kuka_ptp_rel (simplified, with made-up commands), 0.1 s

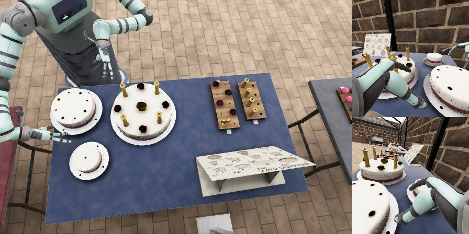R joints 27 61 16 73 130 -97 14, 527 -458 134, -8 58 -81, 97 24 8, 81, tips 13 -1 104, 18 79 105, 3 128 86. L joints 68 25 -58 123 45 -90 132, 441 -128 172, 1 -70 -72, -99 7 -9, 81, tips 12 5 104, 18 -84 105, 4 -126 88. Torso joints 152. Base. Camera 1120 -396 1117, -23 33 -92, 75 66 5

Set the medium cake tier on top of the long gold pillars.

R: PTP_REL {A1 -0.01, A2 -0.67, A3 -0.08, A4 -3.67, A5 2.49, A6 -1.36, A7 -0.52}
L: PTP_REL {A1 -3.24, A2 -2.90, A3 -1.68, A4 -1.91, A5 -6.36, A6 0.49, A7 2.84}
L: SET_middle({middle_x 0.0, middle_y -0.9, middle_z -1.0})
